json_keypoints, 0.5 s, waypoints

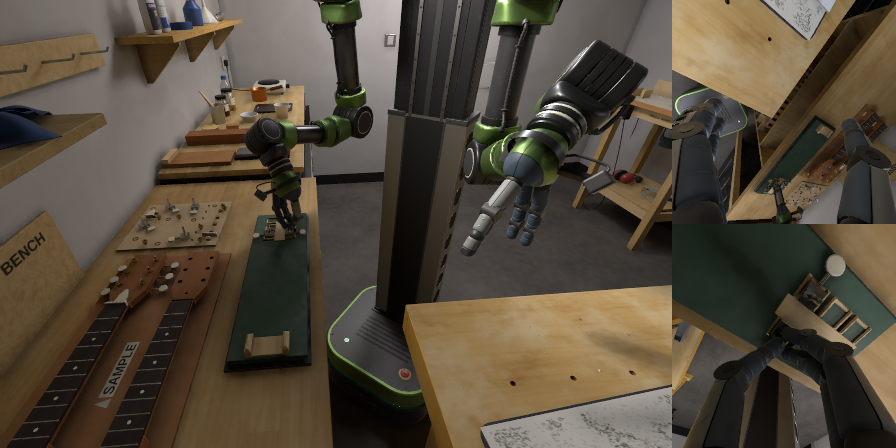R 352 -185 62, 0 -2 -100, -15 -99 2, 0, tips 0 -8 146, 12 7 147, -12 4 145. L 441 323 273, 27 -9 -96, 91 -31 29, 126, tips 0 75 145, 12 -74 147, -12 -74 147. Base. Camera 880 360 557, -67 -49 -56, -58 81 -2
{"right": {"points": [352.3, -182.8, 181.9, 353.5, -175.4, 61.7, 350.6, -195.2, 62.1], "thumb": [0.0, -7.6, 145.9], "index": [11.5, 7.0, 146.8], "middle": [-11.5, 3.6, 145.3]}, "left": {"points": [408.1, 334.8, 388.2, 507.1, 301.2, 294.4, 374.6, 345.8, 252.2], "thumb": [0.0, 75.2, 145.4], "index": [11.5, -74.1, 146.5], "middle": [-11.5, -74.1, 146.5]}, "base": [0.0, 0.0, 0.000]}

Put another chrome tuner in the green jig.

{"right": {"points": [351.6, -182.4, 177.1, 352.8, -175.0, 56.9, 349.9, -194.8, 57.3], "thumb": [0.0, -2.9, 144.2], "index": [11.5, 0.5, 144.0], "middle": [-11.5, 3.5, 144.9]}, "left": {"points": [408.1, 334.8, 388.2, 507.2, 301.1, 294.4, 374.7, 345.7, 252.2]}, "base": [0.1, -0.1, 0.000]}
